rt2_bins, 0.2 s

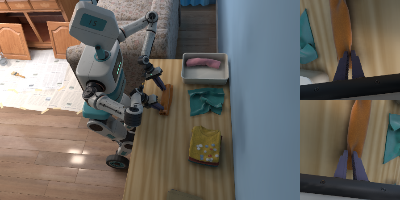R 393 -74 25, 49 22 -84, 86 1 51, 13. L 391 98 24, 48 -23 -84, -87 0 -50, 9. Base. Camera 635 -1081 1493, -18 58 -79, 98 14 -11

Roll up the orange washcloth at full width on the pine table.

0 126 127 130 130 140 128 237 126 129 130 129 138 128 242 128 128 128
